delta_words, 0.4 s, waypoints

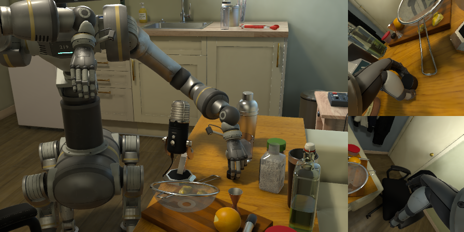R -229 270 964, 0 100 0, 14 0 -99, 81, tips 13 -10 103, 18 89 104, 3 90 105, -11 90 102, -24 88 86. L 188 637 1152, 0 100 0, -14 0 99, 36, tips 12 -14 104, 20 -63 105, 5 -63 105, -8 -34 56, -18 -33 51. Camera 1253, -1 34 94, 100 3 0

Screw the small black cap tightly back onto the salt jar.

R right 0 L right 0 tipaway 0 close 14t501487498i499507499m500507499r500500499l500501499
